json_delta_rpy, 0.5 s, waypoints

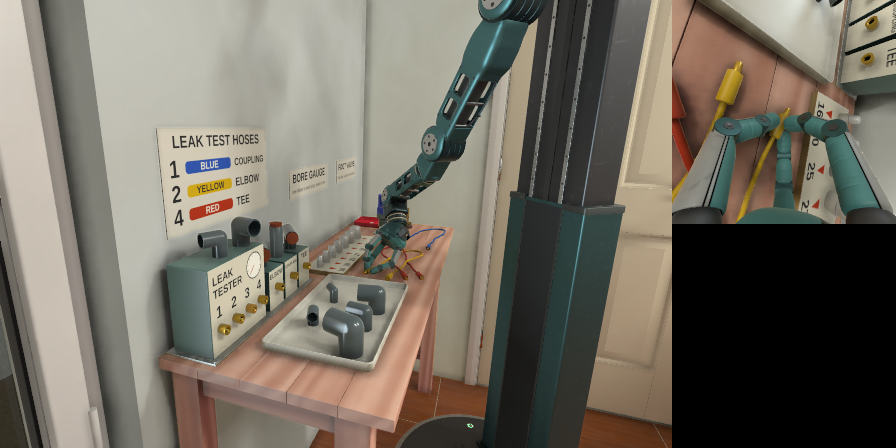R 269 -262 818, 68 22 -70, 60 -71 36, 10, tips 0 -15 151, 8 4 148, -15 8 151. Base. Camera 648 741 1211, -26 -94 -24, -96 26 1

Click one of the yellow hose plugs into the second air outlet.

{"arm": {"position": {"x": 1.7, "y": -1.3, "z": 40.0}, "rotation": {"roll": 0.3, "pitch": -0.5, "yaw": -9.0}, "grip": 0.00, "thumb": {"thumb_x": 0.0, "thumb_y": 8.0, "thumb_z": -3.7}, "index": {"index_x": -1.1, "index_y": -1.2, "index_z": 0.2}, "middle": {"middle_x": 9.4, "middle_y": -6.2, "middle_z": -4.1}}, "base": {"forward": 0.6, "left": 0.0, "turn_left": -0.1}}
